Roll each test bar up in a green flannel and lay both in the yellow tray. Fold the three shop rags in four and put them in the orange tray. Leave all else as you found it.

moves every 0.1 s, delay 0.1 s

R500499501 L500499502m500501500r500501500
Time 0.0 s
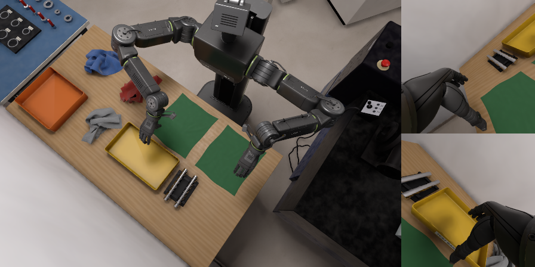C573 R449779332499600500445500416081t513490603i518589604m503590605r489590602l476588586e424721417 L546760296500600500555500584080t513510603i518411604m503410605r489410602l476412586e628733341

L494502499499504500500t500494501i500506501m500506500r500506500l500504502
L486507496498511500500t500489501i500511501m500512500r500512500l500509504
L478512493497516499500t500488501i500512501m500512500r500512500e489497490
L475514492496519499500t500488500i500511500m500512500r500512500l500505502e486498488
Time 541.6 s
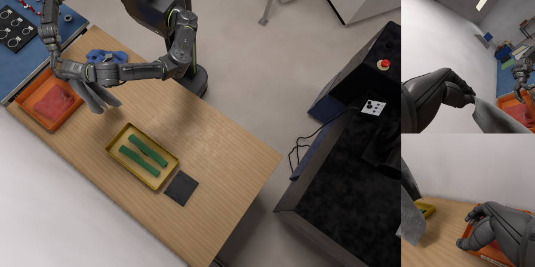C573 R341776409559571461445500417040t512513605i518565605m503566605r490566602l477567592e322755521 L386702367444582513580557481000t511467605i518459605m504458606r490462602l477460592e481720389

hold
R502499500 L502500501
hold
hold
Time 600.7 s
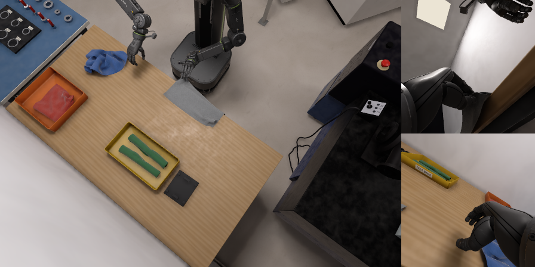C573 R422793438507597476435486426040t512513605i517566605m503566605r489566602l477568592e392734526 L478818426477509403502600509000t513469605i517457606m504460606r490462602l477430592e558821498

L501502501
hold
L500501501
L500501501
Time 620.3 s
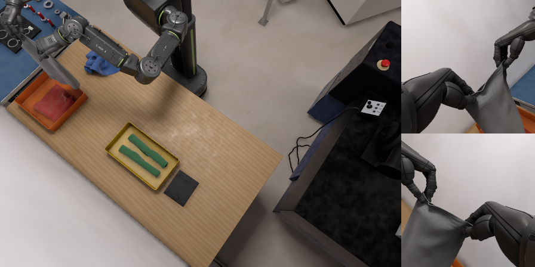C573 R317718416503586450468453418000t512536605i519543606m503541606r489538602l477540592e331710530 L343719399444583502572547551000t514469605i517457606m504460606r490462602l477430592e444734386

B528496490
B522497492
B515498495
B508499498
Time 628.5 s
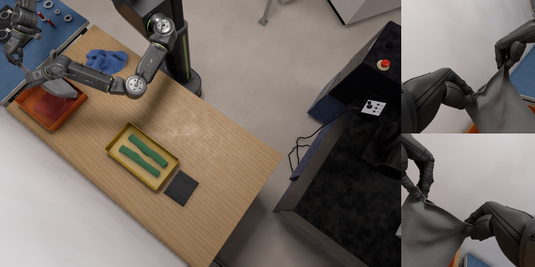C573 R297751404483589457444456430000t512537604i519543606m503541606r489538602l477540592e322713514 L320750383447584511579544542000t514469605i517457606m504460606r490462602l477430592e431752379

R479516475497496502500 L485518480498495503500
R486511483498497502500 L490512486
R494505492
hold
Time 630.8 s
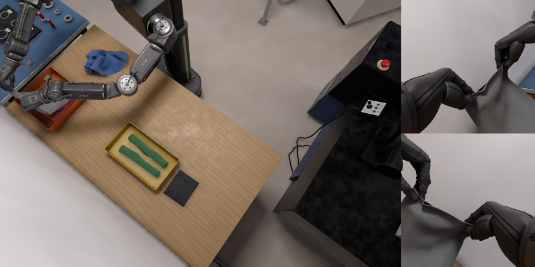C573 R279770383482584449451448430000t512536604i519543606m503541606r489538602l477540592e321732493 L303771365440580504573552544000t514469605i517457606m504460606r490462602l477430592e420761386

hold
hold
hold
hold
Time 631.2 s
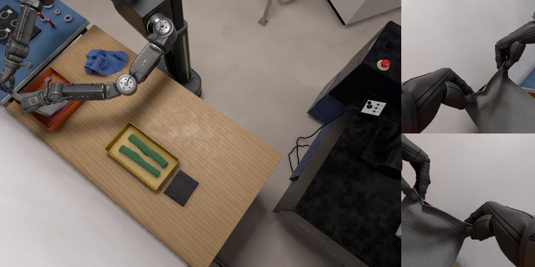C573 R279771383481584449451447431000t512536604i519543606m503541606r489538602l477540592e321733492 L303771364440580503572553545000t514469605i517457606m504460606r490462602l477430592e420761386

hold
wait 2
R504505504501500500500 L503505504500500499500
R505510506502500499500 L504510506501500498500
R506515508503500498500e500499499 L506514508502500497500
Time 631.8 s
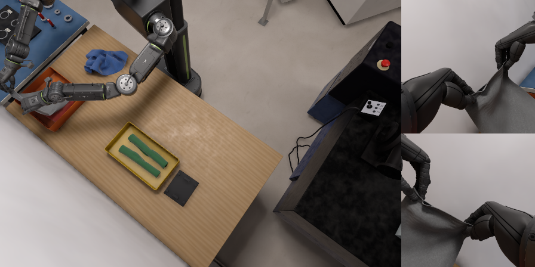C573 R279772384481585450451448430000t512536604i519543606m503541606r489538602l477540592e320734493 L303772365440580503573552545000t514469605i517457606m504460606r490462602l477430592e420762386

R507515509504500497500e500498501 L507515509503500496500
R511513513505500496500e499495506 L510513514503500495500
R515510519506500496500e497492511 L514510519504500494500
R517508522507500496500 L517508522504500493500
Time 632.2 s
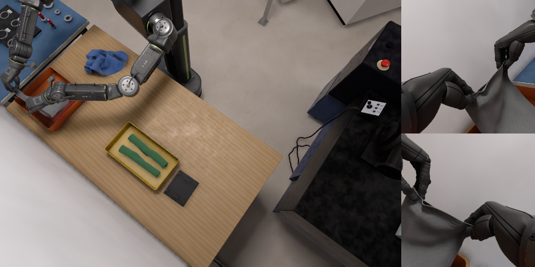C573 R281777387484587454449453428000t512537604i519543606m503541606r489538602l477540592e320733494 L306777368444583506575547546000t514469605i517457606m504460606r490462602l477430592e421764386

R518508524507500495500 L518508523504501492500e510501494
R518510524507500495500 L517509523505501492500e509500495
R519513523507500494500e496497515 L517512523505500492500
R518515523508500494500e495502515 L517513523505500492500
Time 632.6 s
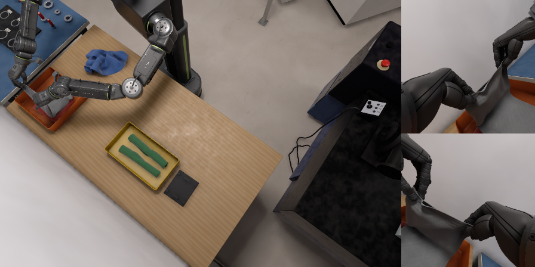C573 R288781396490592462446462425000t512537604i519544606m503541606r489538602l477540592e318729502 L312781377452587511579537549000t514469605i517457606m504460606r490462602l477430592e426765383

R518516523508500495500 L518514523504500493500
R518518522507499495500 L517516522504501493500
R517520521507500495500 L516518521504501493500
R516522519507500495500 L515520519504500493500
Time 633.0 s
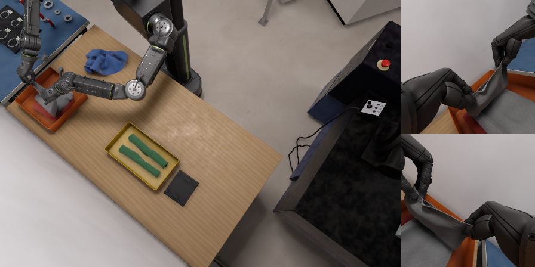C573 R294787403495595470444472422000t512537604i519544606m503541606r489538602l477540592e316730507 L318787385460590516582528550000t514469605i517457606m504460606r490462602l477430592e429768382

R514521518506500496500 L514519518504500494500
R510514513 L510514513
R506507507
R503502503501500499500
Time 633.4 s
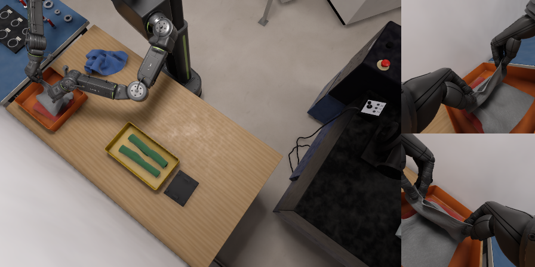C573 R297793408499597474443478421000t512537604i519544606m503541606r489538602l477540592e316732510 L321792390464592519583522551000t514469605i517457606m504460606r490462602l477430592e431770382

L502499500500500499500
R501499500 L501499500
hold
hold
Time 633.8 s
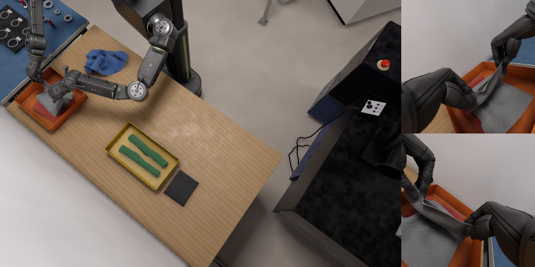C573 R297793408499597475443479420000t512537604i519544606m503541606r489538602l477540592e316732510 L322792390465592519583521551000t514469605i517457606m504460606r490462602l477430592e430770382

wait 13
R506508506502501500500 L505507505500501498500
R511517510504502499500 L509515509499501495500
R514524514506502499500e499505498 L511521513499501493500
R514525514507502499500 L511522513498501493500
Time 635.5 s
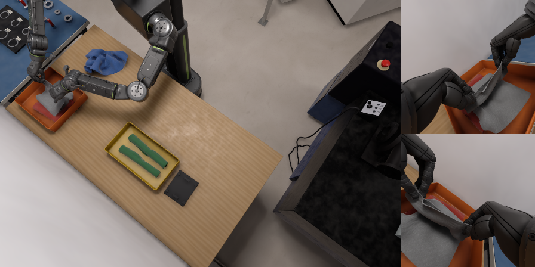C573 R299797410500597478442482421000t512537604i519544606m503541606r489538602l477540592e315733510 L323795392468593518584519550000t514469605i517457606m504460606r490462602l477430592e431771382

R512523512506502499500 L509519511498501494500
R509519510504502499500 L508515508499501495500
R508517508503502499500 L506513506499500496500
R507516507503502499500 L505513505499500497500
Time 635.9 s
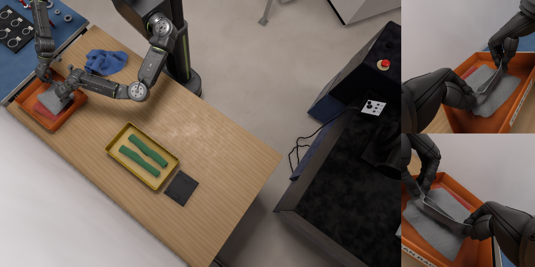C573 R303805414500599484440487421000t512537604i519544606m503541606r489538602l477540592e315735510 L326802395475595517586514549000t514469605i517457606m504460606r490462602l477430592e431773383

R506515506503501499500 L504513505499500497500
R506514506503501499500 L504512505499501497500
R504510505
R503505503 L503503502500500499500
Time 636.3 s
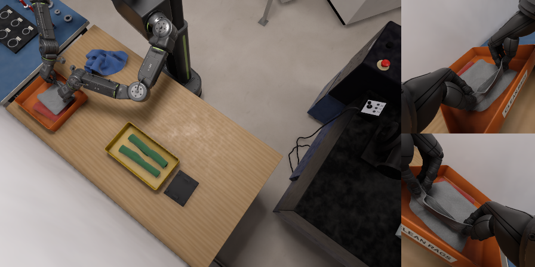C573 R305810416501599487438491422000t512537604i519544606m503541606r489538602l477540592e315737509 L327807397479596516587511549000t514469605i517457606m504460606r490462602l477430592e431774384

hold
hold
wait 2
Rt506535478i496477489m502489494r500501500l500501500 Lt504465479i498521489m501511493r500499500l500501500
R500499500t503520489i498489495m501498497r499507501l499505501 L500499500t501478489i499509495m500502497r499493501l500504500
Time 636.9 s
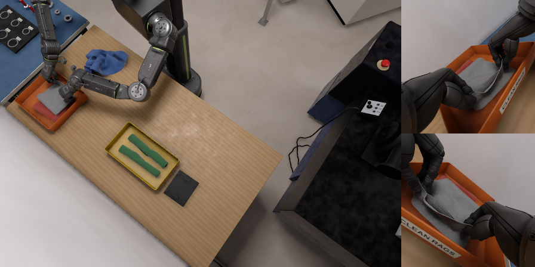C573 R305811417502599487438491422000t512537604i519544606m502541606r489538602l477540592e315738509 L328807397479596516586511549000t514469605i517457606m504460606r490462602l477430592e431775384

R500498499t501497498i499505499m501511500r499513501l499514501 Lt499499498i500494499m500490499r499487501l500507500
Rt500485500i499513499m501513500r500517500l500517500 Lt498510500i500486500m500486500r500485500l500508500
R500498499t500482501i499514499m501514500 L501498499t498513500i501486499m500487499r500485501l500506499
Rt500484501i499511499m500509499r501508499l501506499 Lm500489500r500492500l500503500
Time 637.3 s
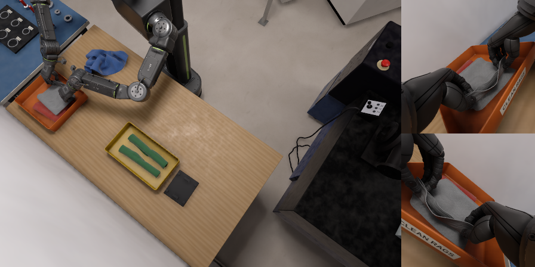C573 R304811416502599488438491422015t512526604i518555605m503554605r489554603l477556592e315737509 L327807397479596516586510549016t513475604i517446605m503447605r489446603l477439592e431774384

R500498499t500494500i499504500m500504500l500504499 Lt500505500i500496500m500495500r500496499l500502500
Rt500499500 L501498500i500500501
R501494501t500501500i500499500r500501500e500501500 L502494501
R502489503e499501505 L503490502i500501500e500493497
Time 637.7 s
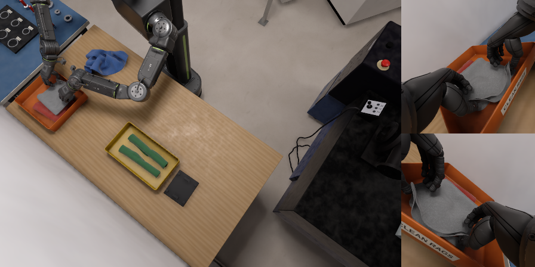C573 R304810416502599488438491422026t512520604i517559605m503558605r489558602l477560591e315737509 L327807396479596516586510549025t513480604i518442606m503442605r489442602l477440592e431774384

R502485504t500501500e499499506 L505487503t500499501
R503483504 L506485503
R503481506 L510483503
R503478507 L513480503
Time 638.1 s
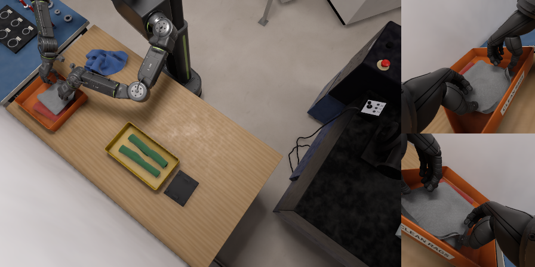C573 R305805417501599487438491422024t512521604i517558605m503558605r489558602l477560591e314736512 L329802397479596516586511549024t513479605i518443605m503442605r489442602l477440592e432771382

R503476509 L516479503
R503475510 L517478503
R503476510 L521480503498500499500
R502478510 L525481504497500498500
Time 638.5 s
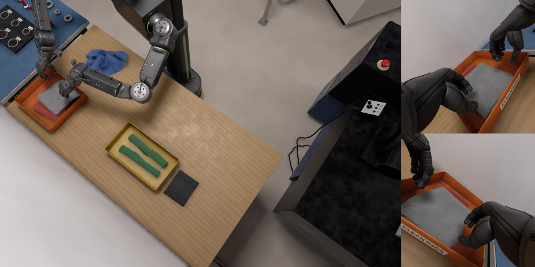C573 R305797420501599487438491422024t512521604i517558605m503558605r489558602l477560591e315732517 L335795398479597515586511549024t513479605i518443605m503442605r489442602l477440592e436769379

R502478510 L528482505495500497500
R502478511e503488511 L529482505495500497500e515481491
R502478511 L529483505495499497500e515475490
R503479511 L528484505496499497500e516473490
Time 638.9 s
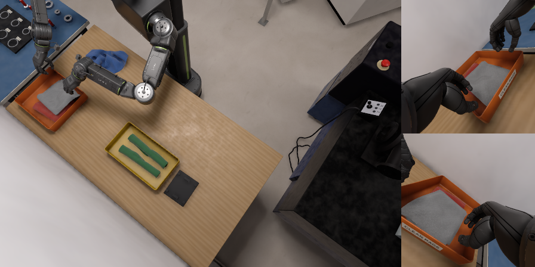C573 R306789424501599487438491422024t512521604i517558605m503558605r489558602l477560591e315728522 L344789400481598510586512549024t513479605i518443605m503442605r489442602l477440592e441763376

R502485508 L520489503497500497500e510481494
L510494502e504488497
Le501496499
hold
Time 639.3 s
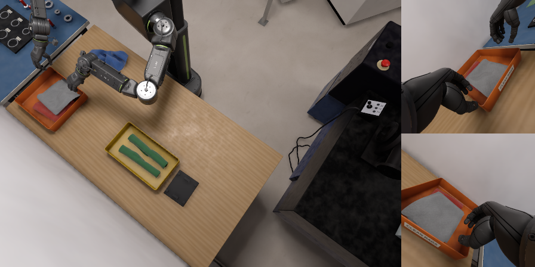C573 R306786426502599487438491422024t512521604i517558605m503558605r489558602l477560591e316727524 L349786400484598507587511549024t513479605i518443605m503442605r489442602l477440592e444758375

hold
hold
L503499510504495495500t500505500i500495500m500495500r500495500l500495500e491487501
L504500518507491489500t500506500i500494500m500494500r500494500l500494500e482475503
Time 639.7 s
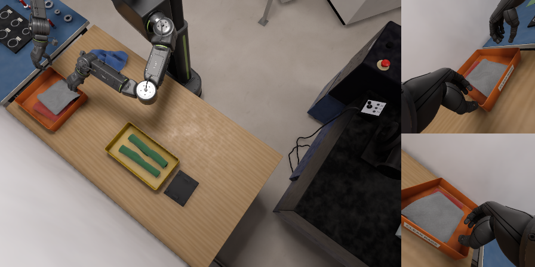C573 R306786426502599488438491422024t512521604i517558605m503558605r489558602l477560591e316727524 L349786401485599508586509550025t513480605i518442605m503441605r489441602l477440592e443757375

Re500501497 L505501524510488484500e475467506
Re500500497 L505502526511488483500e474465509
L506502526511487483500e474465511
L506502525511487483500e476467512
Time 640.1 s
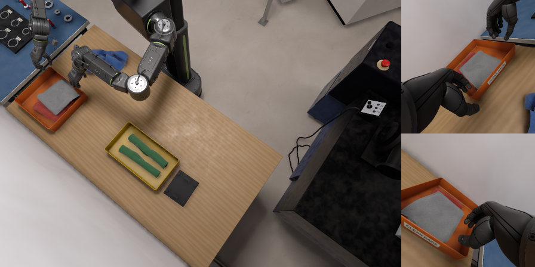C573 R306786426502599488438491422024t512521604i517558605m503558605r489558602l477560591e316726524 L351787410502598520577486562035t513485605i518437605m503436605r489436602l477435592e435745377

L506504523510488484500e477474513
L506507521509490486500e481479512
L505509520508491487500e482483512
L505510519508491487500e483485512
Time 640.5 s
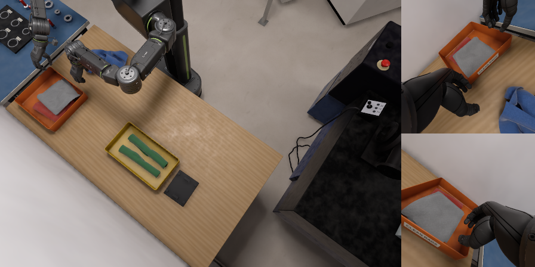C573 R306786426502599488438491422024t512521604i517558605m503558605r489558602l477560591e316726524 L353789418516593532564466568035t513485605i518437605m503436605r489436602l477435592e428737381

L505510519508490487500e482487513
L505510519508490487500e483489513
L505510519508490488500e483491513
L505510518508491489500e485493512
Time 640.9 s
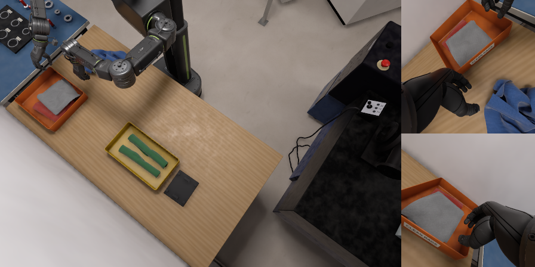C573 R306786426502599488438491422024t512521604i517558605m503558605r489558602l477560591e316726524 L355793425526586544549450571035t513485605i518437605m503436605r489436602l477435592e422732386

L504507512506494492500e490496508
hold
L502500502
hold
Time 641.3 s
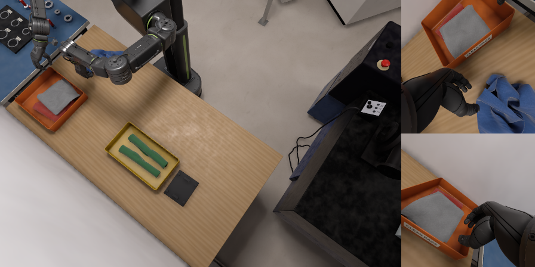C573 R306786426502599488438491422024t512521604i517558605m503558605r489558602l477560591e316726524 L356795428529582549542443571035t513485605i518437605m503436605r489436602l477435592e420731388

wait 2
L501504502503498504500t500505500i500496500m500496500r500496500l500495500e503499498
L502509503506497508500i500495500e511498493
L502512503508496510500i500496500r500496500e514502490
L503512503509495511500e516510487
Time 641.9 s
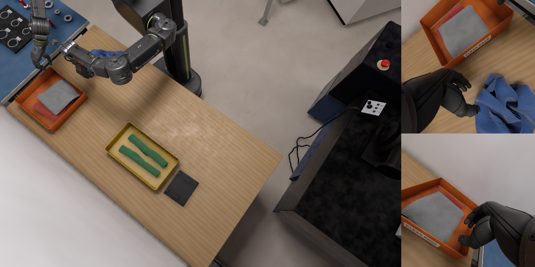C573 R306786426502599487438491422024t512521604i517558605m503558605r489558602l477560591e316726524 L356796429525581552543442570042t513488605i518434605m503433605r489433602l477431592e421731387

L502512503510495511500e517519485
L502512504509495511500e516522486
L502512503506497508500e510518491
L502513503
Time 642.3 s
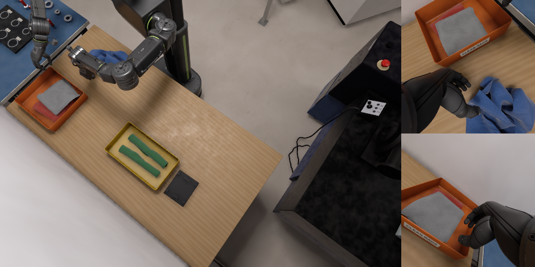C573 R306786426502599488438491422024t512521604i517558605m503558605r489558602l477560591e316726524 L355801431510577563547441565044t513489605i518432605m503432605r489431602l477430592e427737381

L502513503
L501512503
L501512502
L502512502
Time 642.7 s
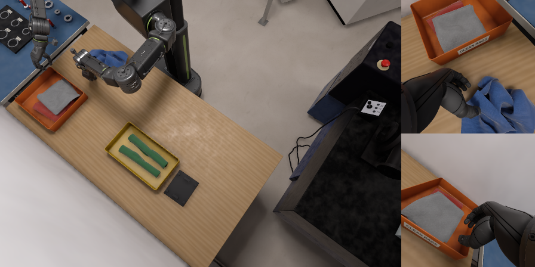C573 R306786426502599488438491422024t512521604i517558605m503558605r489558602l477560591e316726524 L356805432508576564548441565044t513489605i518432605m503432605r489431602l477430592e427740381

L503508504
L504504506
L505501508
L505500508
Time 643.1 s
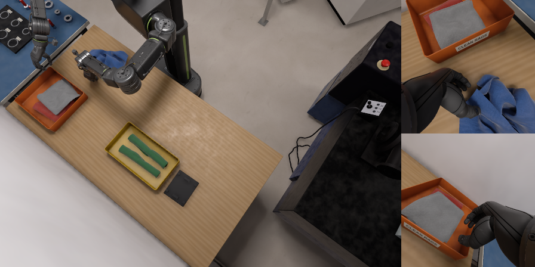C573 R306786426502599488438491422024t512521604i517558605m503558605r489558602l477560591e316726524 L356808433508576564548441565044t513489605i518432605m503432605r489431602l477430592e427741381

L505500508
L505500507
L504500505
hold
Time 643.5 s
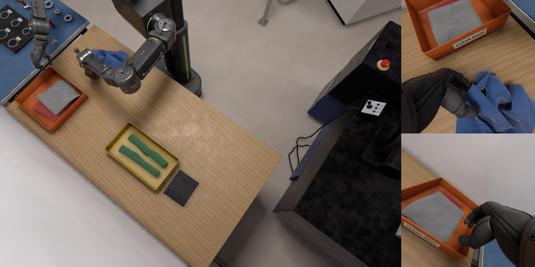C573 R306786426502599488438491422024t512521604i517558605m503558605r489558602l477560591e316726524 L358808436508576564548441565044t513489605i518432605m503432605r489431602l477430592e426741382

hold
L501499501
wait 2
L501498500t500494500i500505500m500505500r500505500l500504500
hold
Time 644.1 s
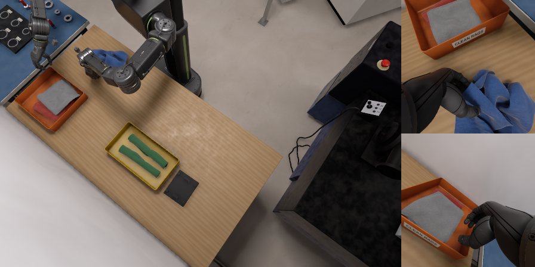C573 R306786426502599488438491422024t512521604i517558605m503558605r489558602l477560591e316726524 L358808436508576564548441565043t513488605i518433605m503433605r489432602l477431592e426740382

L501497499t500494500i500505500m500505500r500505500
L501497499t500495500i500505500m500505500r500505500l500503500
L500496500t500495500i500505500m500505500r500505500l500503500
L500496500t500495500i500505500m500505500r500505500l500504500
